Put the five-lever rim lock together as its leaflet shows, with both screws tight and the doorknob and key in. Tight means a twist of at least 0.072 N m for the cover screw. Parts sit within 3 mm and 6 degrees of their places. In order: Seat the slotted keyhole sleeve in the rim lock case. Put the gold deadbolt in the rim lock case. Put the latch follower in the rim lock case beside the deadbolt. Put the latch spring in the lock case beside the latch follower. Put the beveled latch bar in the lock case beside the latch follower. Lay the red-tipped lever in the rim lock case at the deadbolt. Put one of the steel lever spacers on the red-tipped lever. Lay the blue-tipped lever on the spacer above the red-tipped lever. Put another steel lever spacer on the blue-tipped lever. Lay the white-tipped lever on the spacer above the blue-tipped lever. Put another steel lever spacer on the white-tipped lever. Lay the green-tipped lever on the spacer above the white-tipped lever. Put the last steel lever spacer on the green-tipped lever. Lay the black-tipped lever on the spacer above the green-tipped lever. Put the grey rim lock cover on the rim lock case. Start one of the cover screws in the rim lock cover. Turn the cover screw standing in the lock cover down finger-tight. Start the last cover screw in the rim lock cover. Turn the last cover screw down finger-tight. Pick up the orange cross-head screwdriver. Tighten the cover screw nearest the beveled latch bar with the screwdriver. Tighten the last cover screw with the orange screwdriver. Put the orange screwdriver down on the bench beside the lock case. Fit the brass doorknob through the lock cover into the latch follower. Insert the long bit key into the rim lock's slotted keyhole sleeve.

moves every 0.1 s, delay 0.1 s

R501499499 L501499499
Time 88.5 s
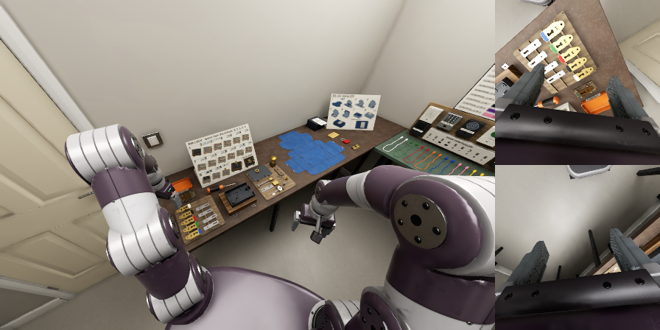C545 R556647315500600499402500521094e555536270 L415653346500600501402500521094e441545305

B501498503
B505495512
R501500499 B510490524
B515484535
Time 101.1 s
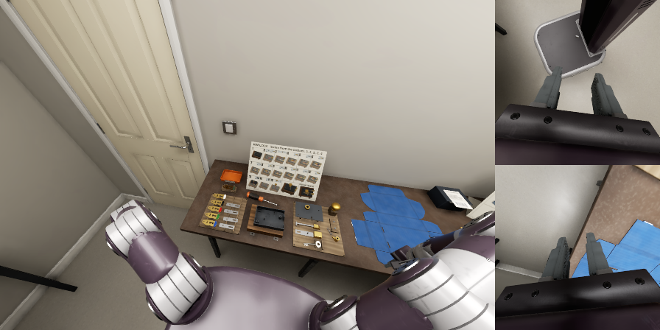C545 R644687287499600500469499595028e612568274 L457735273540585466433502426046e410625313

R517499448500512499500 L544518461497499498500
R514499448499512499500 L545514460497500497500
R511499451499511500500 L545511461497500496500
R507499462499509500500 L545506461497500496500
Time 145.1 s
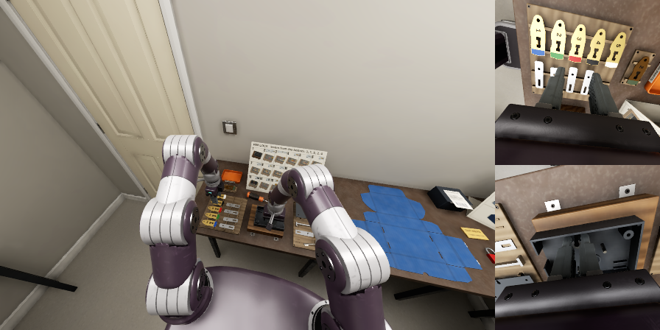C545 R532697345500600500402500519013e539577313 L461679372500600501519499598038e461566329

R499501497501501500500
hold
R500500499500500500500
R501500499
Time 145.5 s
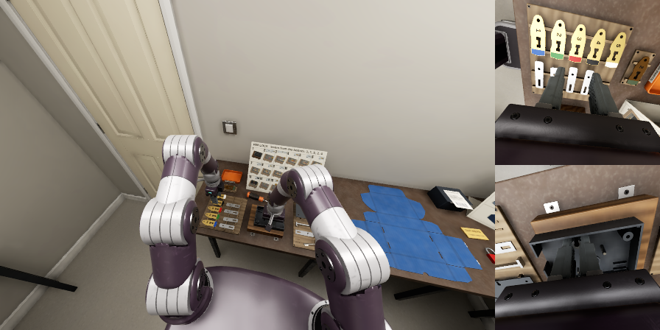C545 R531698345500600500402500520013e538577314 L461679372500600501519499598038e461566329

R502500499
R501500499
hold
R501500499
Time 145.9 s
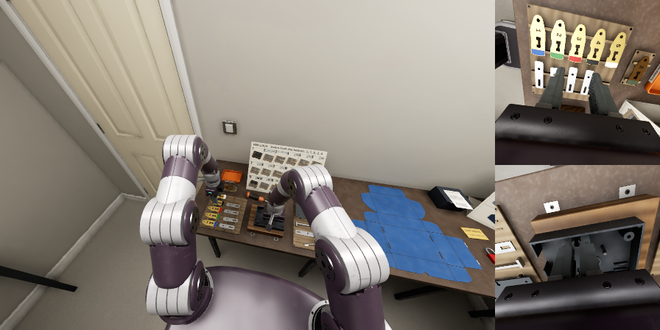C545 R531698345500600500402500520013e538577314 L461679372500600501519499598038e461566329

hold
R501500500
R500500500
R500500499
R500501499
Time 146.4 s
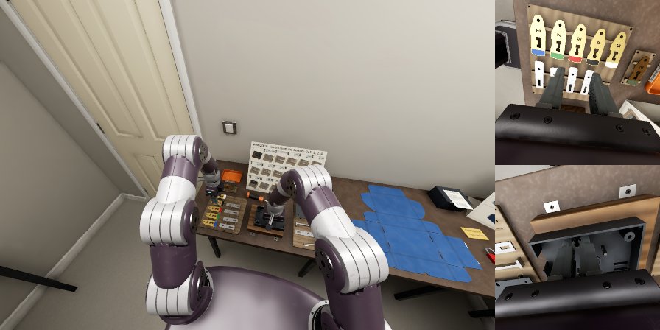C545 R531698345500600500402500520013e538578314 L461679372500600501519499598038e461566329

hold
hold
R501500499500500500515
R501500499500500500508
hold
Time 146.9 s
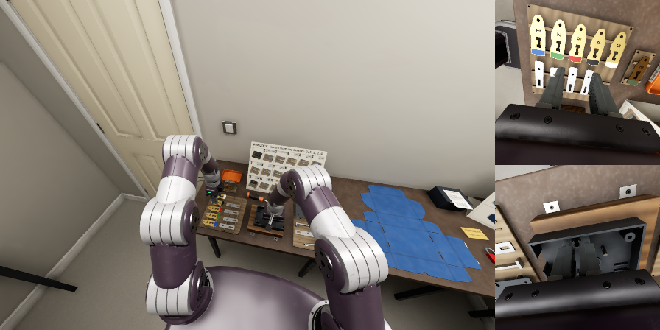C545 R532699345500600500402500520027e538578314 L461679372500600501519499598038e461566329

hold
hold
hold
hold
R500487498
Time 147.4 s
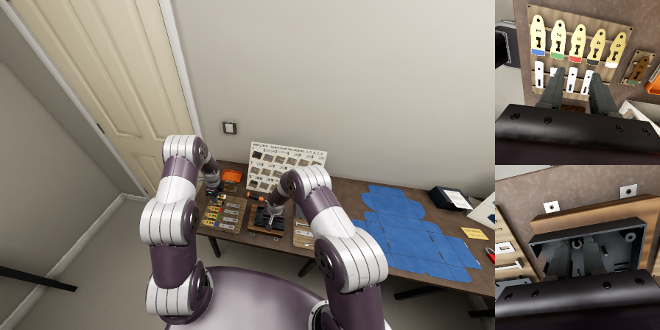C545 R532699345500600500402500520021e538578314 L461679372500600501519499598038e461566329

R504477498
R520475495
R539479491
R552489490
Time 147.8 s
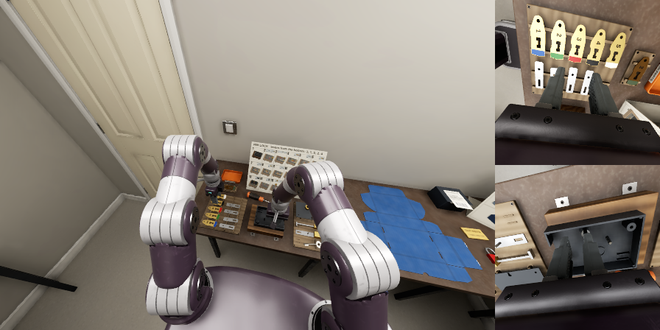C545 R540689343500600500402500520021e545569310 L461679372500600500519499598038e462566329

R558498489500500500500
R560502488
R560502488500500499527
R560503488
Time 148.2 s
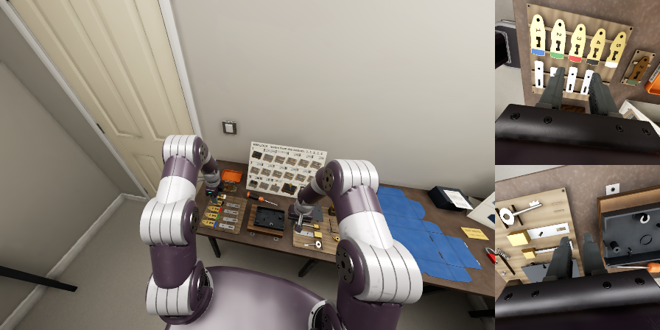C545 R564689339499600501402499520023e561568309 L460679372500600500519499598038e461566329

R558505487
R551513489
R541520491
R525522495
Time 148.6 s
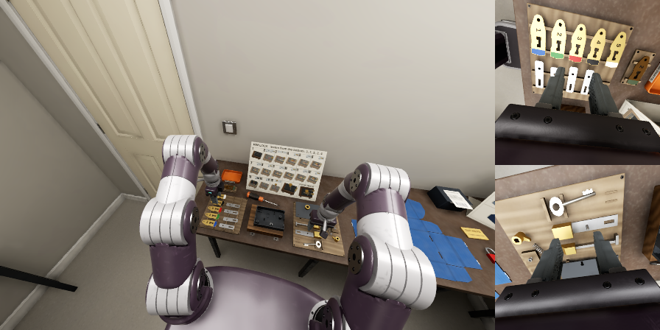C545 R585695335499600500402499520048e575572308 L460679372500600501519499598038e461566329

R511519497
R503511498
hold
hold
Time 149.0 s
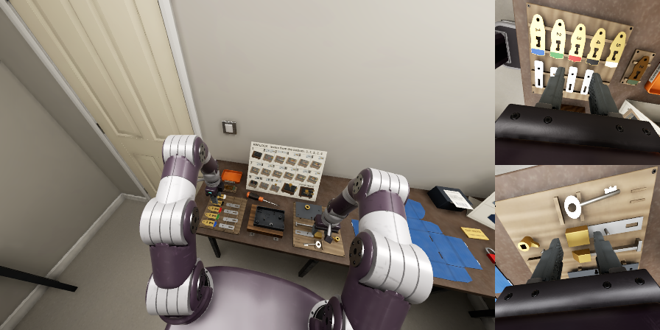C545 R588700334500600500402500520048e578577310 L460679371500600501519499598038e461566329

R500499499500500500500
hold
L500499499
R500500500
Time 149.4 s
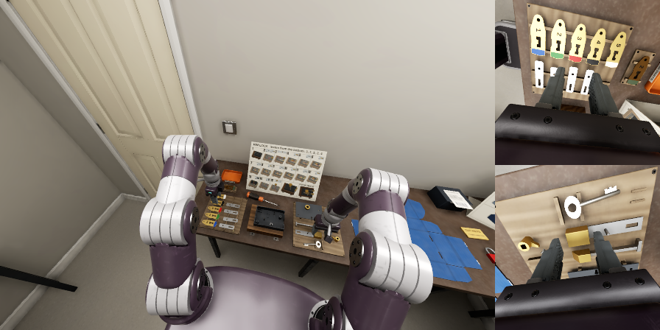C545 R588700334500600500402500520048e578577310 L460679372500600501519499598038e461566329

R500504500
R499508499
R499509499
R500510499
